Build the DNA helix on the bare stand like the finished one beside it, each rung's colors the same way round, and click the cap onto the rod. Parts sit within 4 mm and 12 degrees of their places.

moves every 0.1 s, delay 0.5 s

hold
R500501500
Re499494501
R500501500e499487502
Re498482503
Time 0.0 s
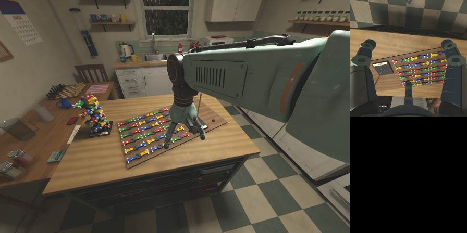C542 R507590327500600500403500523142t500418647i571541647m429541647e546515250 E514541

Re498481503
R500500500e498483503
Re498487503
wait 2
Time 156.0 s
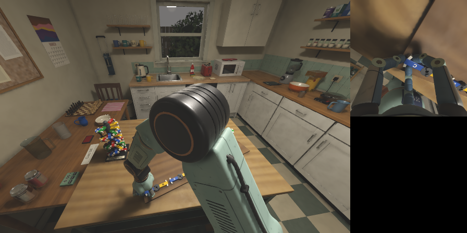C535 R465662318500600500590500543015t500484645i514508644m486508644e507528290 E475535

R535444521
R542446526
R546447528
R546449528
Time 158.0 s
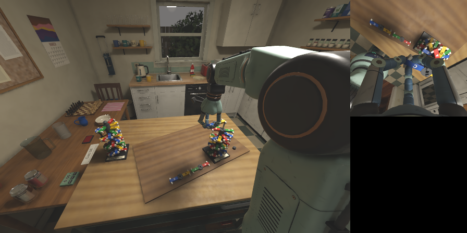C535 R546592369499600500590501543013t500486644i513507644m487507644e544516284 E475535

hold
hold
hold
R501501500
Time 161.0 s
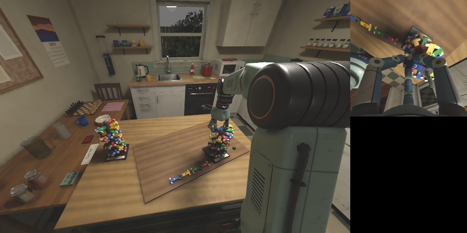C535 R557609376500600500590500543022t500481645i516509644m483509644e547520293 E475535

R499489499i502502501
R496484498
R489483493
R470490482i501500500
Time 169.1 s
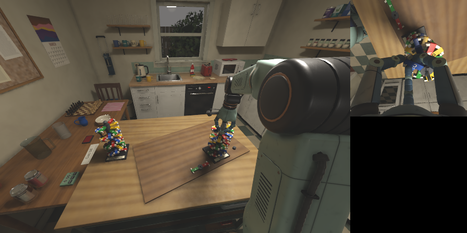C535 R563605370500600500547500588021t500481644i517509644m485509645e548517288 E475535

R500489499t500497501i502502501
R497485496500501500500
R491486491500503500500m499501500
R474499478500510500500
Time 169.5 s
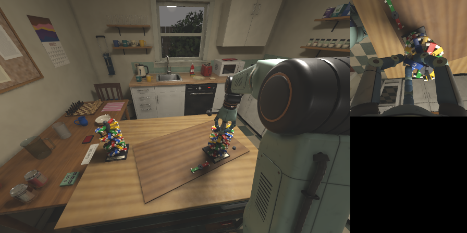C535 R563605370500600500547500588027t500478645i519510645m481511645e548517288 E475535

R457517466500518500500
R449534466500524500500
R448546472500527500500
R451554477500527501500
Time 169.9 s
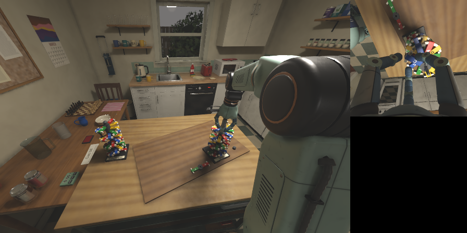C535 R561600368500600500549500587033t500476646i521512646m479512646e547516284 E475535

R454558479500525501500
R468559485500518501500
R482560493500510501500
R493560498
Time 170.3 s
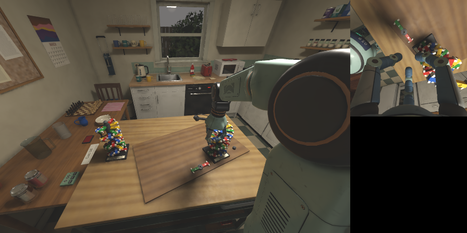C535 R541612355501600500575499567033t500476646i521512646m479513646e543514275 E475535

R498556500
R500539500
R500522500
R500509500
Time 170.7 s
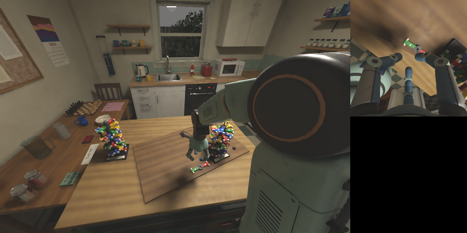C535 R527638348501600500590499544033t500475646i521512646m479513646e539517284 E475535

hold
hold
R500502500
R501505500
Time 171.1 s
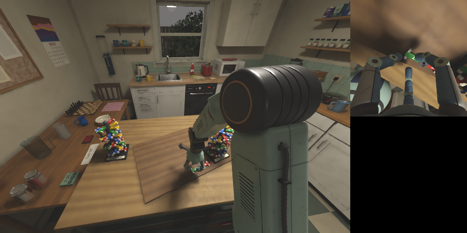C535 R527655347500600500590500543033t500475646i521512646m479513646e536522297 E475535

R501511500
R500515500501501500500t500506500i495497500m505497500
R500512500t500503499i498499499m502498499
R500507500500500500500t500510496i487493494m513492494
R500503500t500504500i496498500m504498500
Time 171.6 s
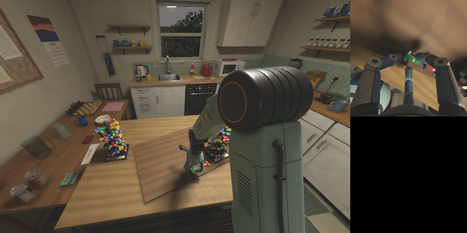C535 R527657348500600500590500543033t500475646i521512646m479513646e536523298 E475535

Rt500501502i499499502m501499502
Rt500502500i497498499m504498499
Rt500511493i484491490m516491490
R500496500t500520487i474485480m526485480
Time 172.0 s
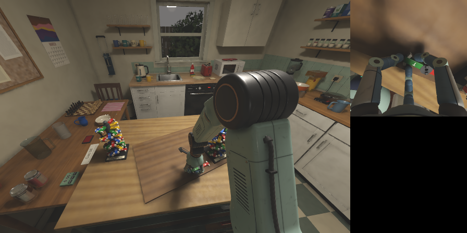C535 R527662347500600501591499542026t500479646i518511646m482511646e535525302 E475535

R500489500
R500472500i476487483
R500457499t500517490m524487483
R500446499
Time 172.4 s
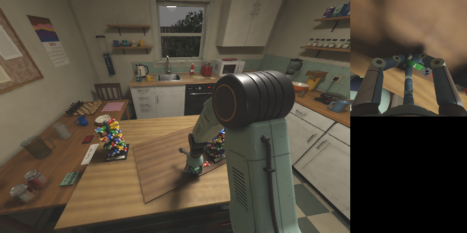C535 R527662348500600500590500543017t500483646i514508645m486508646e535525302 E475535

R501441499
R501438500
R500438500
R501439500
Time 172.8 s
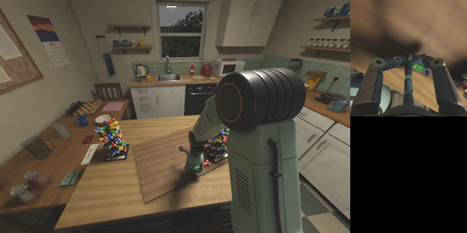C535 R527654348500600501590500543014t500485644i513507644m487507644e537520293 E475535

R504439501499497500500
R514441506499489500500
R527447513500479499500
R542460520500466499500
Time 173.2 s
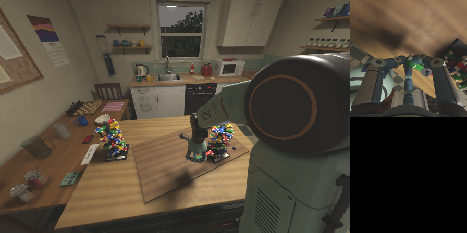C535 R527628348500600501590500543014t500485644i513507644m487507644e541514275 E475535

R552476525499457499500
R557490528499453499500
R557498528499454499500
R555501526500456499500
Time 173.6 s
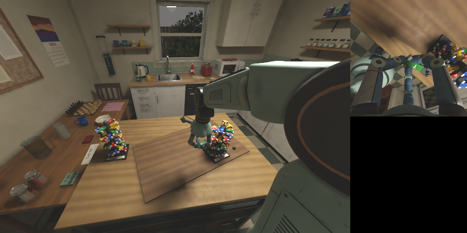C535 R531602349500600501585500553014t500485644i513507644m487507644e543512266 E475535

R549502523500460499500
R533502515500473499500
R517502509500486499500
R507501504500494499500
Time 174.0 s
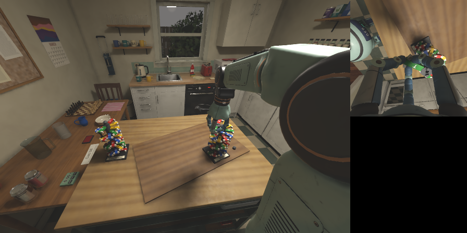C535 R552593360499600500538500592014t500485644i513507644m487507644e545514275 E475535

hold
hold
hold
hold
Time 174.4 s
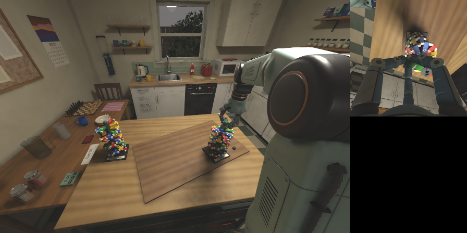C535 R570593368499600500490500600014t500485644i513507644m487507644e549516284 E475535

R500501500
R500502500
R500506500
R500509500
R500511500
R500512500
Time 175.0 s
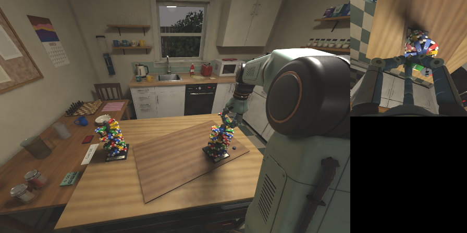C535 R571593369500600500487500599014t500485644i513507644m487507644e549516285 E475535

R500509500501499500500
R500505500
R500502500500500500500
hold
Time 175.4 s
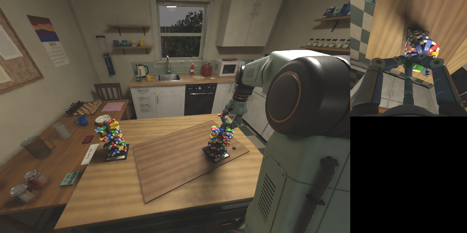C535 R571596369500600500487500599014t500485644i513507644m487507644e549517285 E475535

hold
hold
R500501500
R500503500
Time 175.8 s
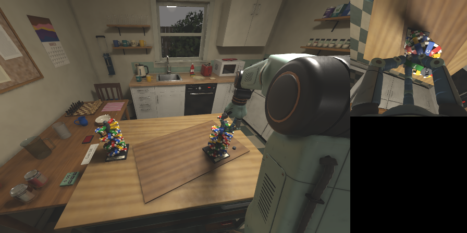C535 R571599368500600501487499599014t500485644i513507644m487507644e549517286 E475535

R500506500
R500507500
R500506500
R500505500t500512494i481490488m519490488
Rt500504498i493496497m507497497
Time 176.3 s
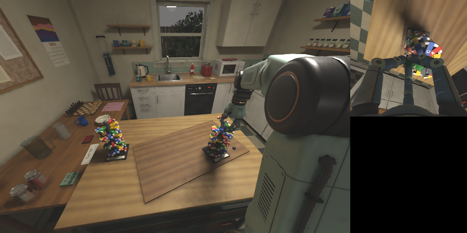C535 R571600369500600500487500599014t500485644i513507644m487507644e549517286 E475535

R500501500t500499500i501500500m499500500
R500499500t500497500i502502500m497502500
R500498500i502502500
hold
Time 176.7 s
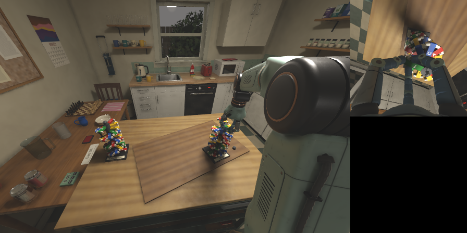C535 R571602368500600500487500599014t500485644i513507644m487507644e549517287 E475535

R500499500
Rt500499500i502501500m498501500
Rt500496501i504502501m497502501
Rt500494502i505503502m495503502
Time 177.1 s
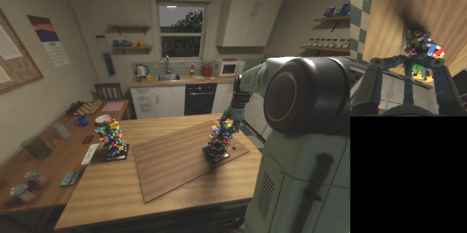C535 R571603369500600500487500599019t500482644i515508644m484508644e549517286 E475535

R500496500i505503502m496503502
R500490500t500496501m497502501
R501485499t500498501
R503483497
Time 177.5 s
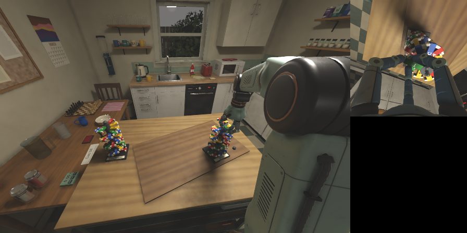C535 R571602369500600500487500599022t500481644i517510644m483509644e549517286 E475535

R514488491500497500500
R527496489500495500500
R541503498500492500500
R550510511500490499500
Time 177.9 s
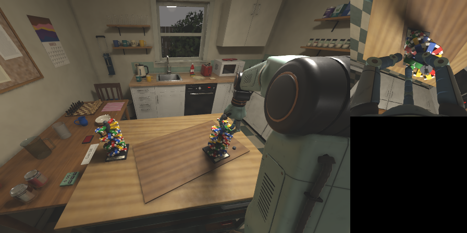C535 R571599368500600500487500599034t500475646i522513646m479512646e549517285 E475535

R554524519499489499500
R553538520499489499500
R550545520500489499500
R547548520501490499500
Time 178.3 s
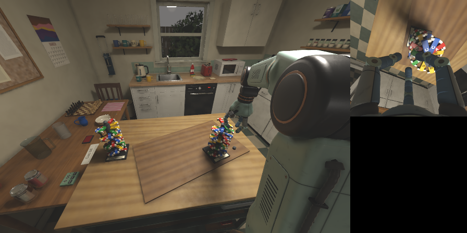C535 R579595366499600501482499598035t500474647i522513646m478512646e552517285 E475535

R538551522501489500500
R525555524500488500500
R500556526500489499500
R479556526501490499500
